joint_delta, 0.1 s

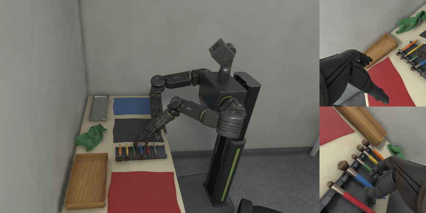R joints 81 12 -115 93 39 -70 106, 517 15 49, 0 0 -100, 100 -7 0, 29, tips 12 18 104, 18 60 106, 4 61 105, -10 61 102, -23 62 92. L joints 126 55 -120 130 68 -67 80, 470 181 289, 0 0 -100, -100 0 0, 81, tips 13 10 103, 18 -89 104, 3 -90 105, -11 -90 102, -24 -88 86. Torso joints 737. Base. Camera 730 1151 1069, -22 -82 -52, -97 22 7

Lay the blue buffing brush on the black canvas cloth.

R483496495483485509503500t500500500i500500500m500500500r500499500l501500499
